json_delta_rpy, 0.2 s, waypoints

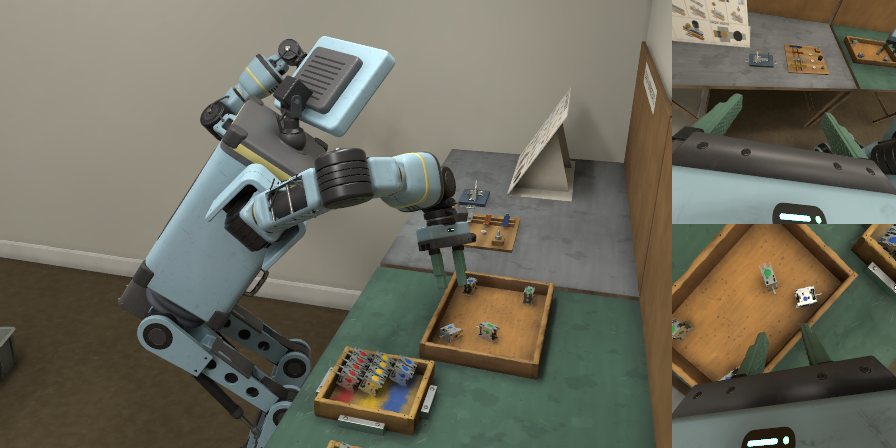R 509 -323 91, 17 -44 -88, -81 -57 13, 46. L 253 513 301, 72 -41 -56, -50 -86 -1, 110. Base. Camera 307 -1694 791, -3 92 -38, 100 3 -1

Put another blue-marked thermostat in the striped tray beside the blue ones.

{"right": {"position": {"x": 22.5, "y": 53.4, "z": -2.3}, "rotation": {"roll": 4.2, "pitch": -1.6, "yaw": 10.4}}, "left": {"position": {"x": 0.1, "y": -0.2, "z": 0.2}}, "base": {"forward": -0.1, "left": 0.0, "turn_left": 0.0}}
